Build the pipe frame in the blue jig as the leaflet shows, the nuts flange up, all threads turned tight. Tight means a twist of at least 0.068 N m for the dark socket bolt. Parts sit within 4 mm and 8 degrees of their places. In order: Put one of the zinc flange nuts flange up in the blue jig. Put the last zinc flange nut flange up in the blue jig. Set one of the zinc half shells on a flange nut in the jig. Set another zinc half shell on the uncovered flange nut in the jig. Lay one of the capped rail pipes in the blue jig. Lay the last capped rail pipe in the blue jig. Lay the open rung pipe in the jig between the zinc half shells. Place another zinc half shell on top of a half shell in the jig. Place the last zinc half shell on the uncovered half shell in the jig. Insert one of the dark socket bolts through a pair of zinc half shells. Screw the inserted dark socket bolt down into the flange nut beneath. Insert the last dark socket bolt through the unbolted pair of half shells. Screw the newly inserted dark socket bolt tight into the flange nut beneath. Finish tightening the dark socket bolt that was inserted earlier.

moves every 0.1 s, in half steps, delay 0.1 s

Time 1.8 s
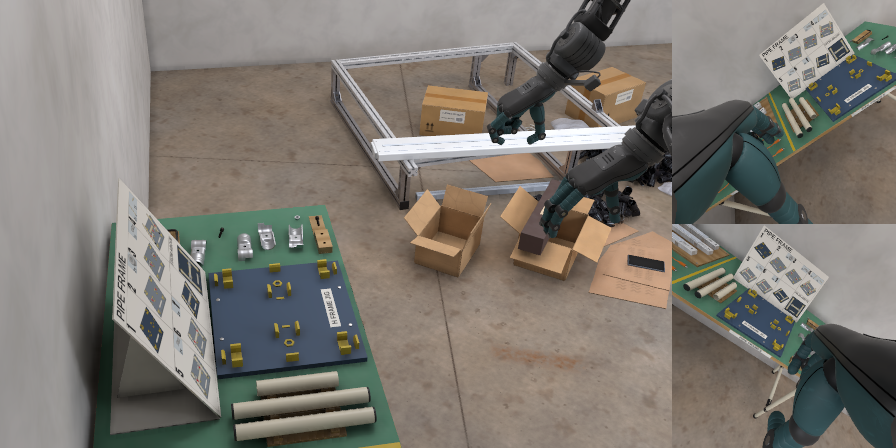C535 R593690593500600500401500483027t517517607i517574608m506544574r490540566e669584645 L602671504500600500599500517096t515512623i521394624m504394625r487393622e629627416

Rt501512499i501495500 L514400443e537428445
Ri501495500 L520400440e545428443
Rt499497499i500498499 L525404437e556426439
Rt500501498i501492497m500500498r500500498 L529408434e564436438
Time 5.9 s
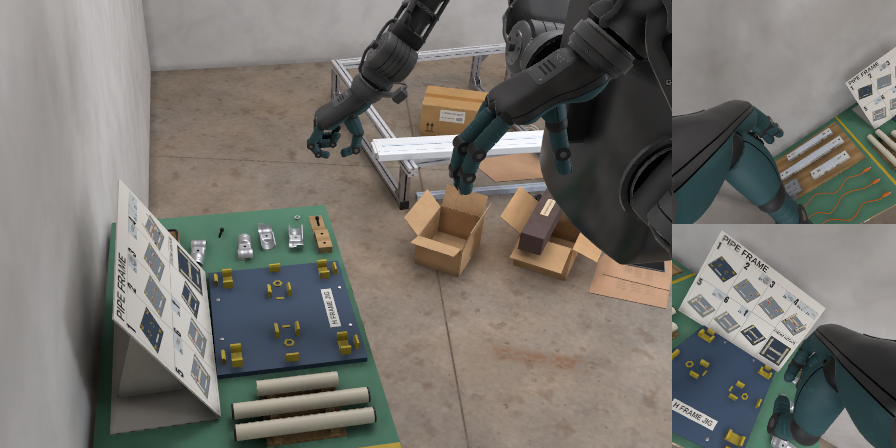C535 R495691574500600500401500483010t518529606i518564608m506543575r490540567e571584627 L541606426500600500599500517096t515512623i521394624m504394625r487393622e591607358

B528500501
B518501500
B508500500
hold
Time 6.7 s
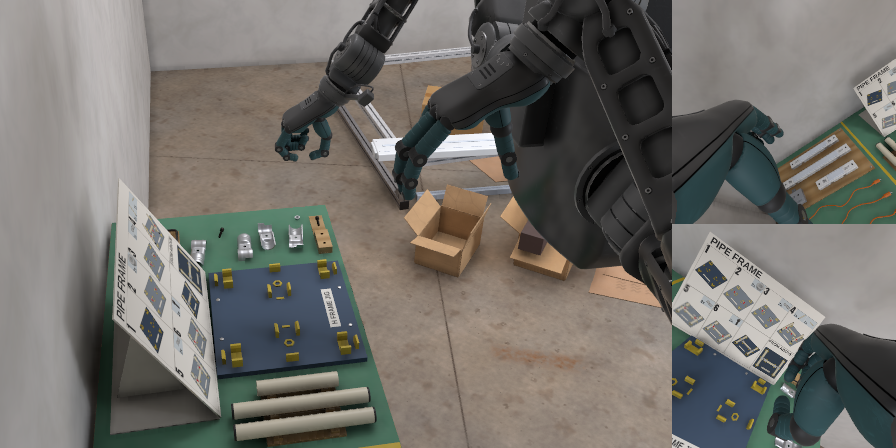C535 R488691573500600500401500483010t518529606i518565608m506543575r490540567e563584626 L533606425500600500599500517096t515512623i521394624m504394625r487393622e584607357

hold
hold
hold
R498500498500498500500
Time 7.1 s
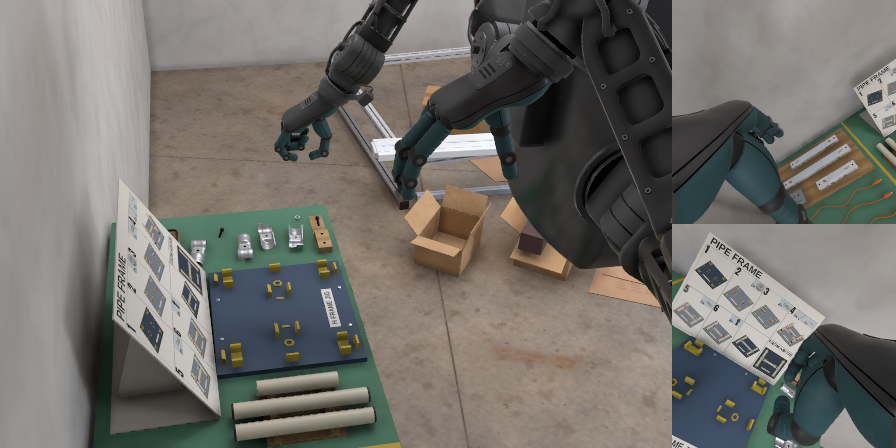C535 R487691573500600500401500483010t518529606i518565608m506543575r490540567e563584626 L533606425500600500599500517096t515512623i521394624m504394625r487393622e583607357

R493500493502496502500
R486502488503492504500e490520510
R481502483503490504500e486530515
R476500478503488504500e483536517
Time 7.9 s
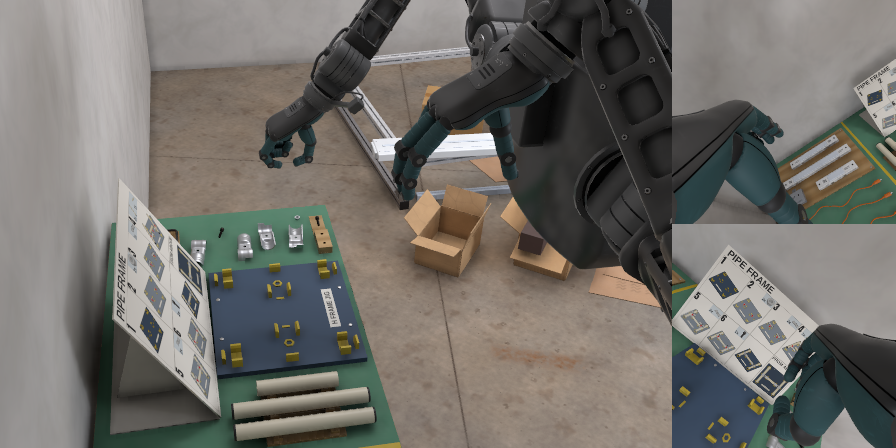C535 R478690565493600504406495467010t518529606i518565608m506543575r490540567e556597631 L533606425500600500599500517096t515512623i521394624m504394625r487393622e583607357

R456492469506482509500e480580522
R455490474506482509500e481586518
R454488480506484509500e484592515
R455488490505488507500e492596514
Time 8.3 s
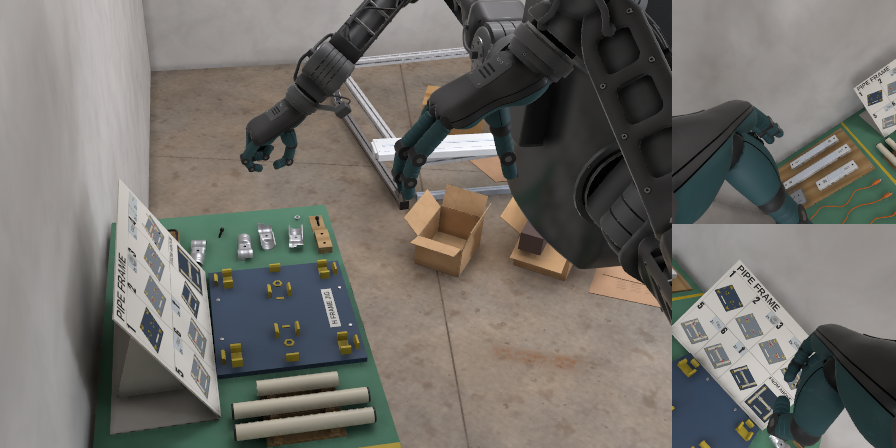C535 R469688560487599507411491456010t518529606i518565608m506543575r490540567e552614635 L533606425500600500599500517096t515512623i521394624m504394625r487393622e583608357

R458488501505490507500e498602511
R460490513503490506500e509606504
R464492527503492504500e516608499
R471496542502494502500e525608493
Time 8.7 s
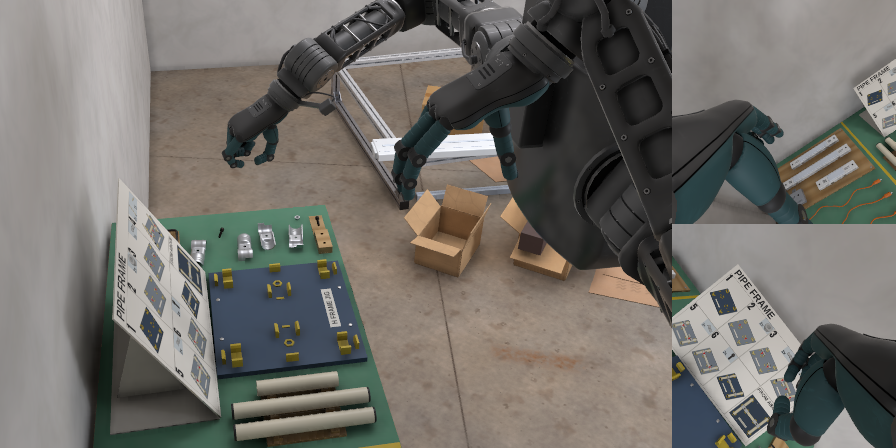C535 R461686563483598509414489450010t518529606i518565608m506543575r490540567e553635636 L533606425500600500599500517096t515512623i521394624m504394625r487393622e583607357

R480506558504496497500e532608488
R490516571503496495500e540602483
R500522579501498494500e547596477
R512530587499498494500e554590472
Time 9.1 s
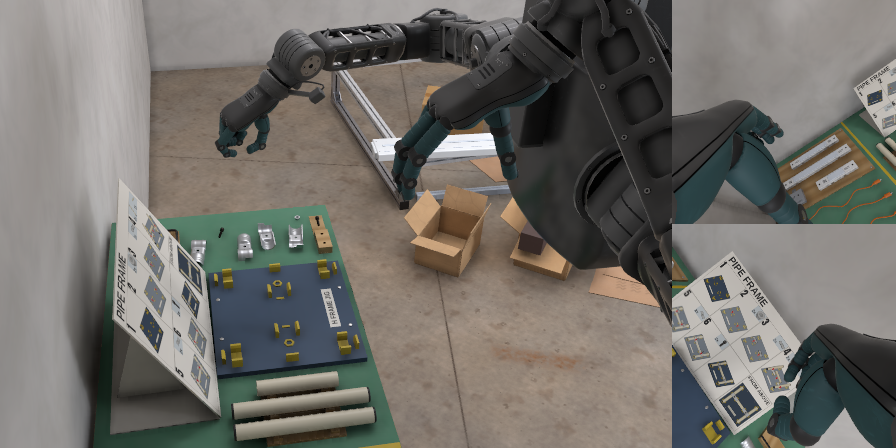C535 R458689576486599509415492448010t518529606i518565608m506543575r490540567e561656632 L533606425500600500599500517096t515512623i521394624m504394625r487393622e583608357

R523538593499498492500e558582469
R533546596498498490500e559574467
R543550594498500490500e558564463
R552550588496500491500e560556463
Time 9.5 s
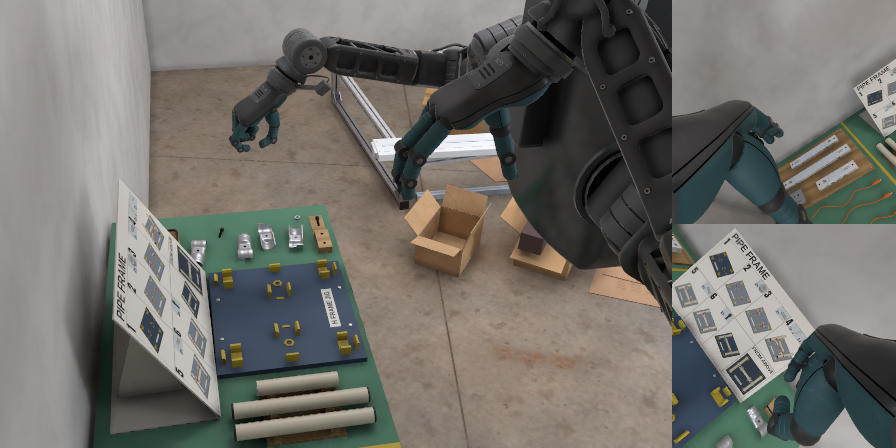C535 R465697596491599507415496447010t518529606i518565608m506543575r490540567e573672625 L533606425500600500599500517096t515512623i521394624m504394625r487393622e583608357

R559552583496500491500e558548463
R564552576497498492500e554540464
R565548568495498493500e551532467
R561542558495500495500e545526470
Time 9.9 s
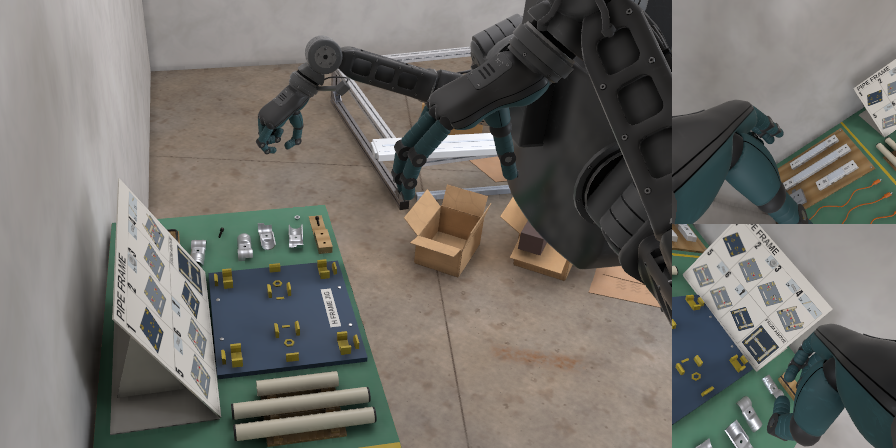C535 R478708611497600503416499446010t518529606i518565608m506543575r490540567e585680618 L533606425500600500599500517096t515512623i521394624m504394625r487393622e583607357

R555536547497500494500e538520473
R547530536497500496500e530514476
R537522528497500496500e523510482
R528516519e516506489
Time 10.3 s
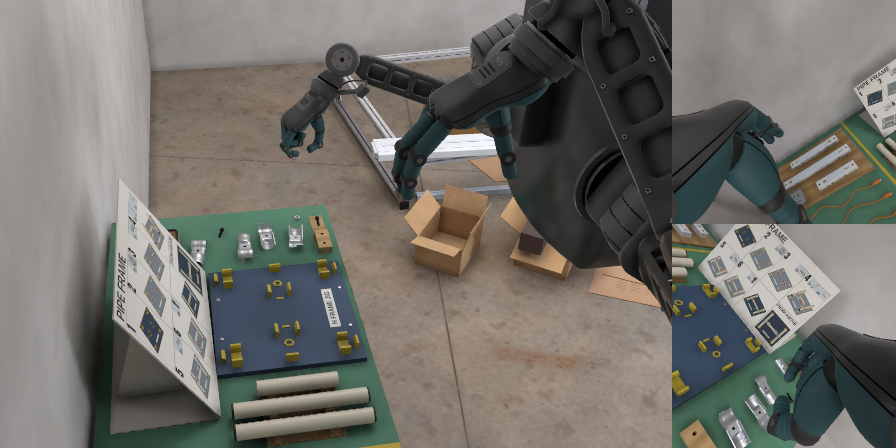C535 R489714619499600500416499446010t518529606i518565608m506543575r490540567e592684613 L533606425500600500599500517096t515512623i521394624m504394625r487393622e584607357

R516508509e509504494
hold
R500500500
hold
hold
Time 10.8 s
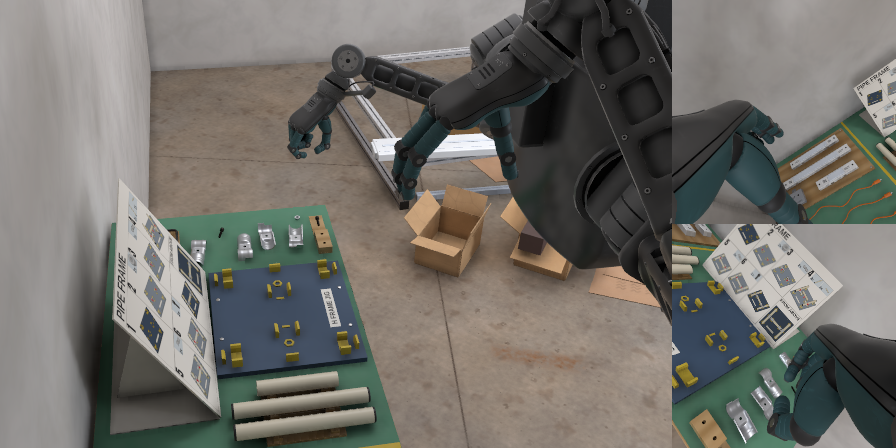C535 R491715620500600500416500446010t518529606i518565608m506543575r490540567e593684612 L533606425500600500599500517096t515512623i521394624m504394625r487393622e583608357

R500502500 L500502500
R500510500e498508500 L500510500e500510500
R500522500e498522500 L500522500e500524500
R500538500e498538500 L500538500e500538500
R500548500e500546500 L500550500e504546499
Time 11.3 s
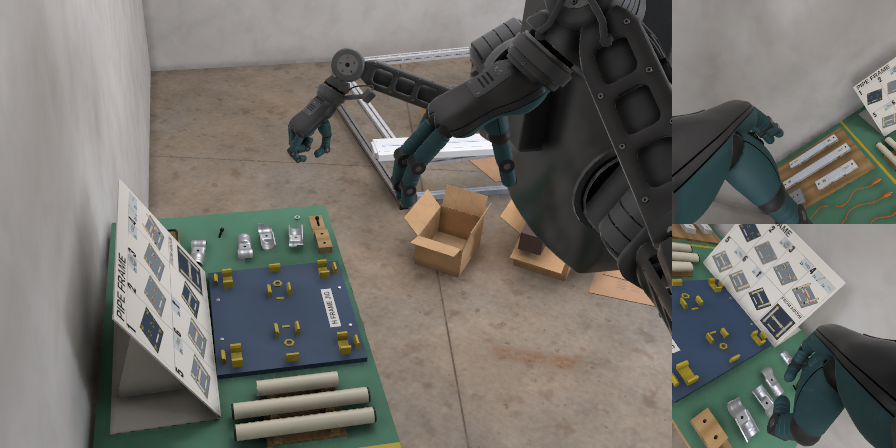C535 R490720620500600500416500446010t518529606i518565608m506543575r490540567e593688612 L533610425500600500599500517096t515512623i521394624m504394625r487393622e584612357

R500556500e500548498 L500556500e506552499
R500554500e500548498 L500554500e504550499
R500548500e500546500 L500548500e500548500
R500544500e498546500 L500544500e498546500
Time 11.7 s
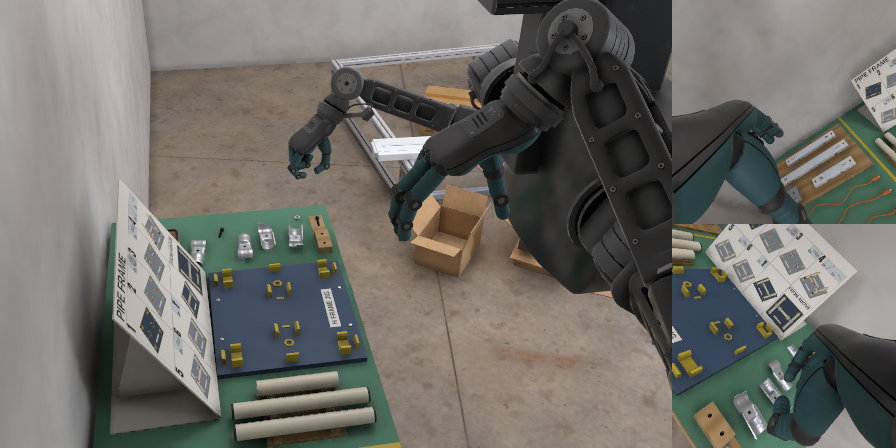C535 R490730620500600500416500446010t518529606i518565608m506543575r490540567e593698612 L533621425500600500599500517096t515512623i521394624m504394625r487393622e584622356

R500544500e498544500 L500544500e498546500
R500544500e498544500 L500544500e500544500
R500544500e498544500 L500544500e500544500
R500544500e500544500 L500544500e500544500
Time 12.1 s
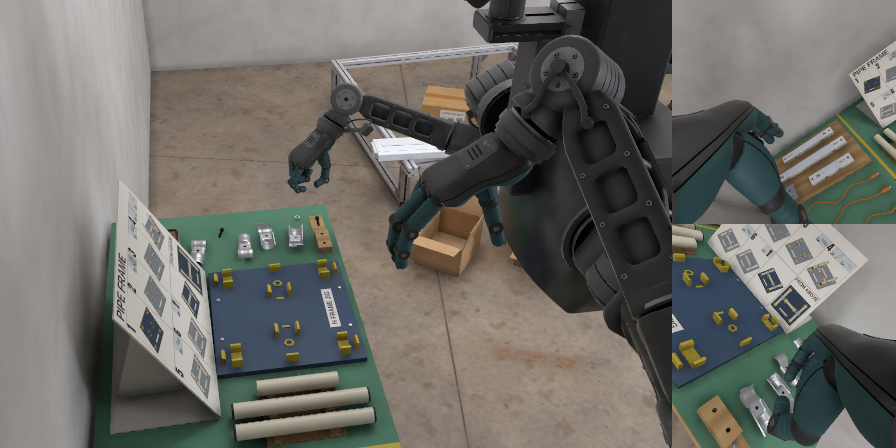C535 R490739620500600500416500446010t518529606i518565608m506543575r490540567e593707612 L533630425500600500599500517096t515512623i521394624m504394625r487393622e584631356

R500544500e498544500 L500542500e500542500
R500540500e498542502 L500538500e498540500
R500530500e499540504 L500528500e492536503
R500514500e499524504 L500516500
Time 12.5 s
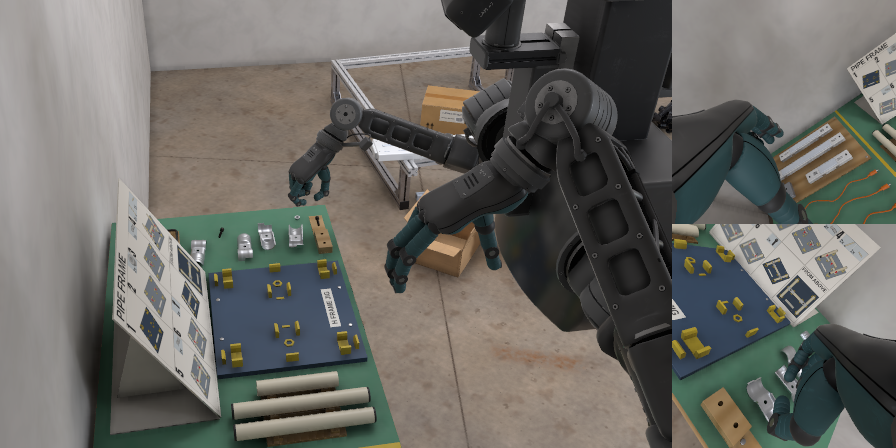C535 R490747620500600500416500446010t518529606i518565608m506543575r490540567e593716612 L533638425500600500599500517096t515512623i521394624m504394625r487393622e584639357

hold
L500500500
hold
hold
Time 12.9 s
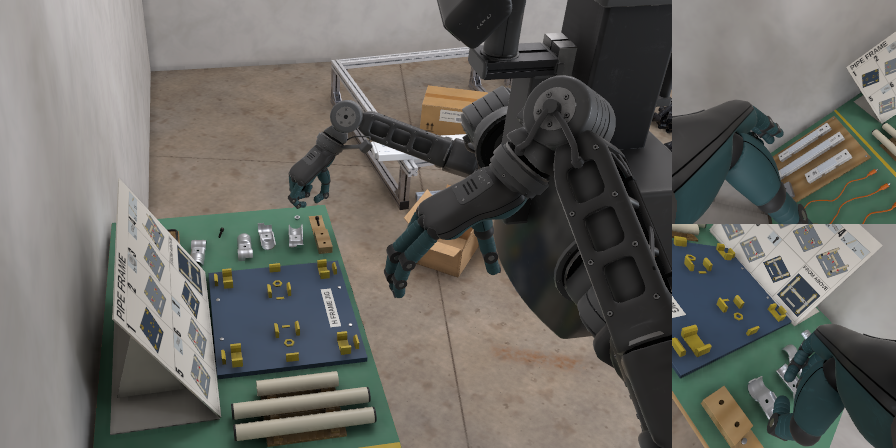C535 R490748620500600500416500446010t518529606i518565608m506543575r490540567e593717612 L533639425500600500599500517096t515512623i521394624m504394625r487393622e583640357

hold
R496494511
R492488524
R484488550
R480496569
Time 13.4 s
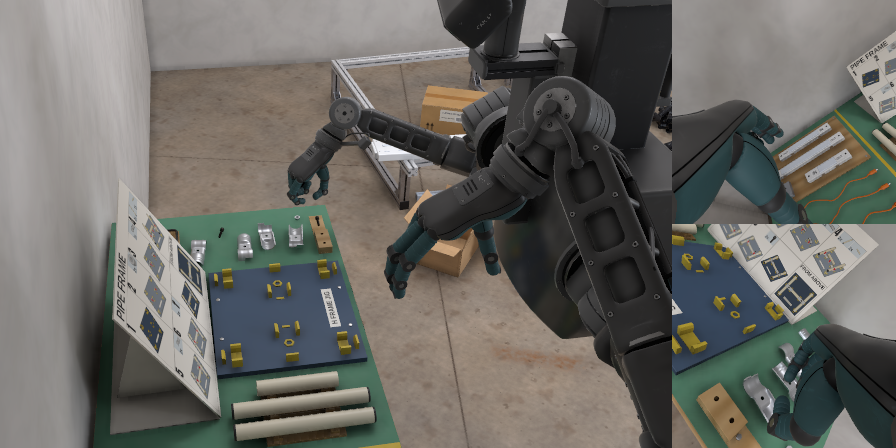C535 R489746627500600500416500446010t518529606i518565608m506543575r490540567e590716614 L533639425500600500599500517096t515512623i521394624m504394625r487393622e583640357

R476506581500500498500
R476518580
R480534560
R488550537
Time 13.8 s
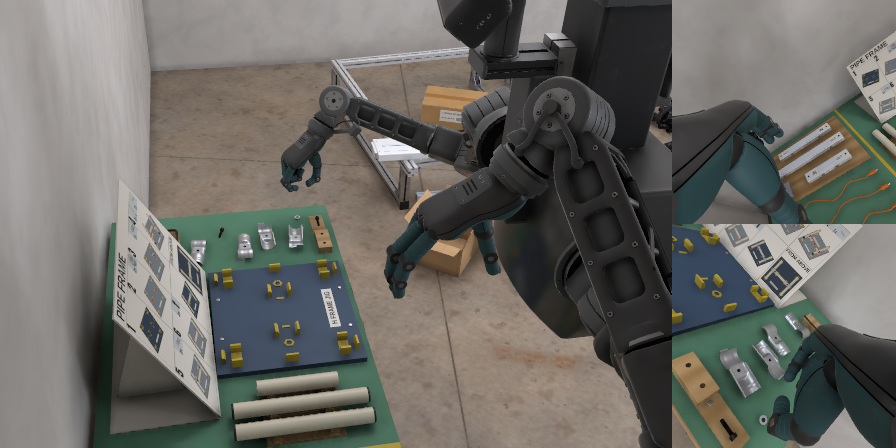C535 R484749640501600499416500446010t518529606i518565608m506543575r490540567e582713619 L533639425500600500599500517096t515512623i521394624m504394625r487393622e583640357

R495560515
R499564506
R500564502
R500562500
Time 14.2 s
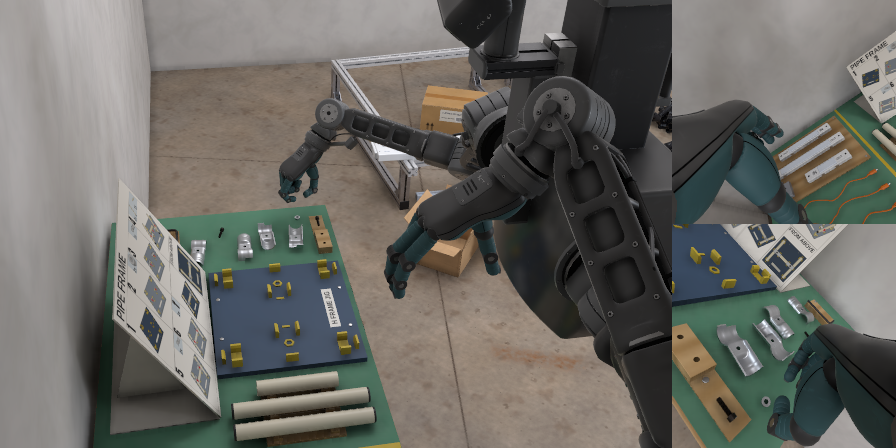C535 R484762642501600499416500446010t518529606i518565608m506543575r490540567e580715617 L533639425500600500599500517096t515512623i521394624m504394625r487393622e583640357

R500550498
R500536498
R500518500
hold
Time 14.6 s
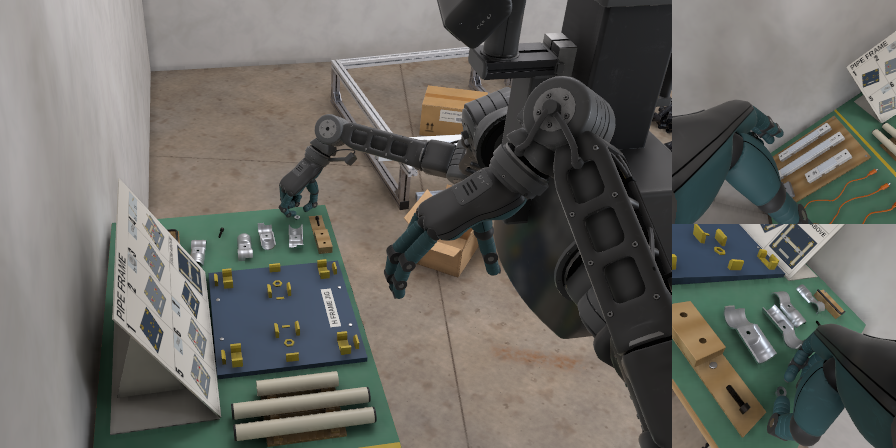C535 R484770642501600500416500446010t518529606i518565608m506543575r490540567e579717615 L533639425500600500599500517096t515512623i521394624m504394625r487393622e583640357

hold
R500500500
R498502500
R494504499
R492504499
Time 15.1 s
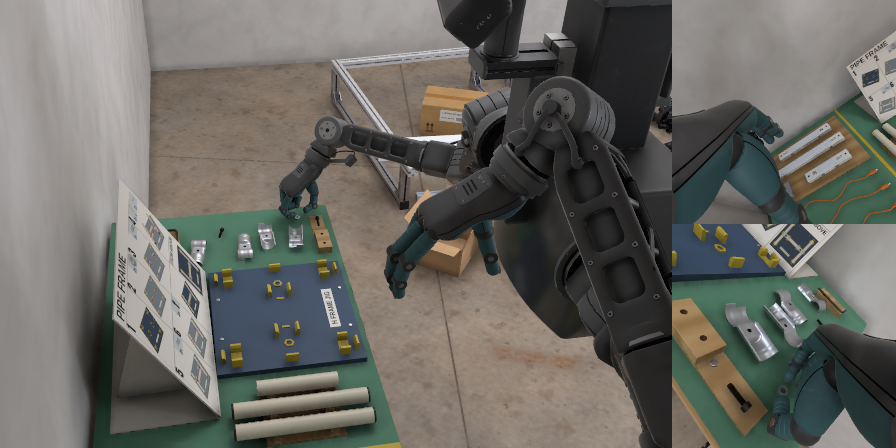C535 R483770642501600500416500446010t518529606i518565608m506543575r490540567e579717615 L533639425500600500599500517096t515512623i521394624m504394625r487393622e583640357

R492506499500502502500
R494508501
R498510498
R498508498
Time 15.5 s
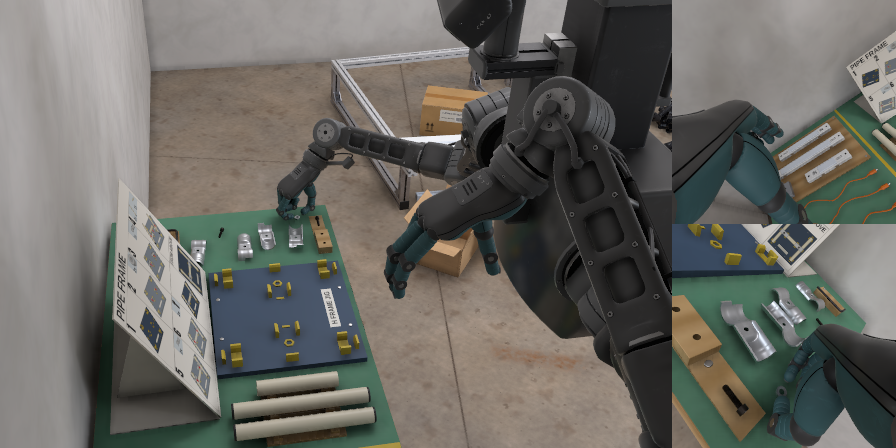C535 R482772642500600500415500447010t518529606i518565608m506543575r490540567e578717615 L533639425500600500599500517096t515512623i521394624m504394625r487393622e583640357

R500508500
R500506500
R500506500
R500506500
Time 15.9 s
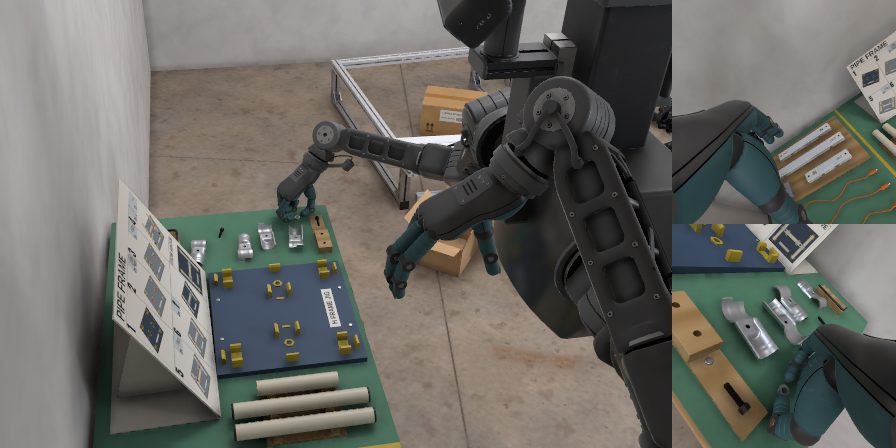C535 R482773642500600500415500447010t518529606i518565608m506543575r490540567e578718614 L533639425500600500599500517096t515512623i521394624m504394625r487393622e583640357

R500508500
R500508500
R502500500i499501500
R502498500
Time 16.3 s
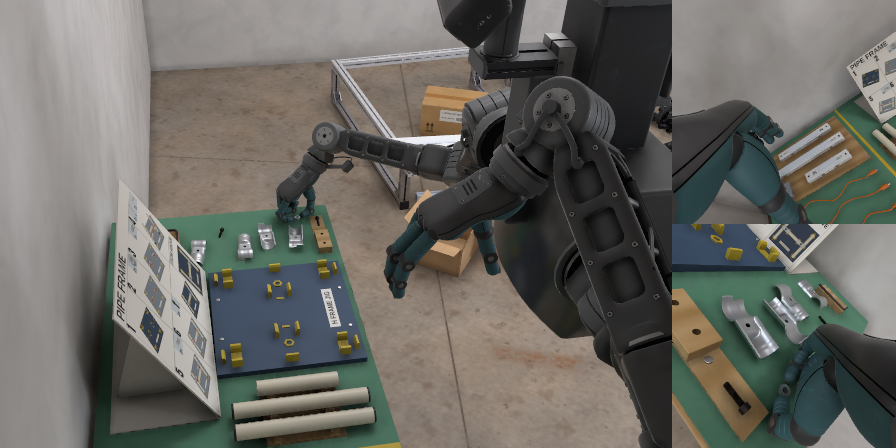C535 R482773642500600500415500447010t518529606i518565608m506543575r490540567e578718614 L533639425500600500599500517096t515512623i521394624m504394625r487393622e583640357

hold
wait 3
R500496500
R500492500
hold
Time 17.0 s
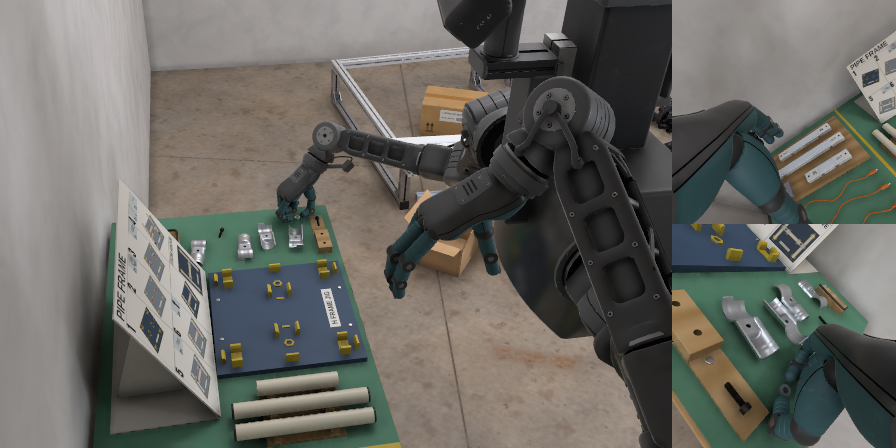C535 R482773642500600500415500447010t518529606i517565608m506543575r490540567e578718615 L533639425500600500599500517096t515512623i521394624m504394625r487393622e583640357

hold
hold
Rt500505500i501495500
hold
Ri501495500
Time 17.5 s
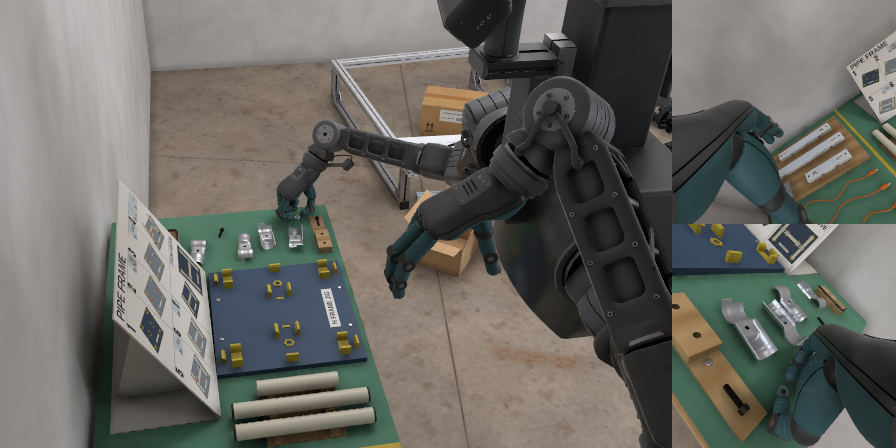C535 R482772642500600500415500447005t518532606i518562608m506543575r490540567e578717615 L533639425500600500599500517096t515512623i521394624m504394625r487393622e583640357

Rt500502500i500495500
Ri500495500
Rt500501500i500495500
Rt500499499i500499499
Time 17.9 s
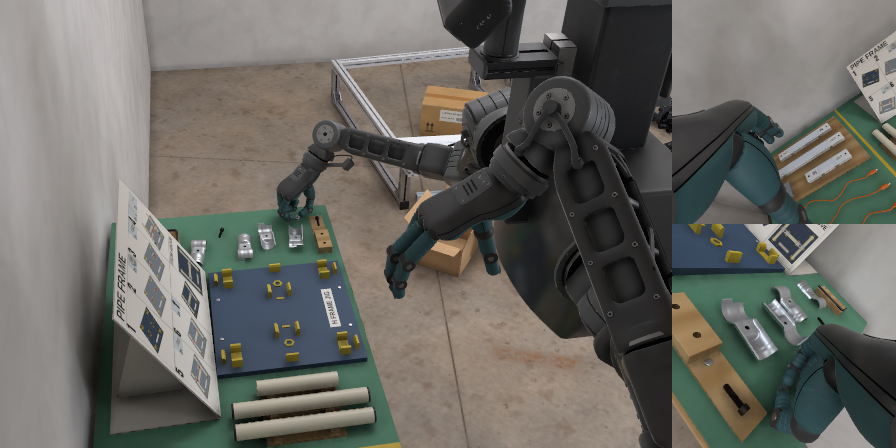C535 R482772642500600500415500447002t518534607i518557608m506543575r490540567e578717615 L533639425500600500599500517096t515512623i521394624m504394625r487393622e583640357

Rt500502498i500498498m500500498r500500498
Rm500500497r500500497
Rt500503499i500497499m500500497r500500497
Rm500500497r500500497
